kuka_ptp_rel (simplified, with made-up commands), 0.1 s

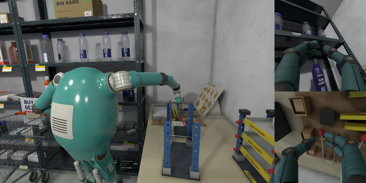R joints 90 45 -117 33 115 -78 -20, 559 -460 70, -20 -27 -94, 89 34 -29, 19, tips 0 -19 145, 12 18 146, -12 18 146. L joints -14 50 -22 127 38 64 50, 288 254 320, 50 -26 83, -5 -96 -27, 12, tips 0 15 145, 12 -14 146, -12 -14 147. Torso joints 480. Base. Camera -685 -729 539, 86 47 -21, 48 -88 -3

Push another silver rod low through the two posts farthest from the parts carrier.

R: PTP_REL {A1 -0.43, A2 -0.15, A3 0.11, A4 0.20, A5 -0.26, A6 0.58, A7 -0.09}
R: GRIP(19.2)
L: GRIP(12.5)
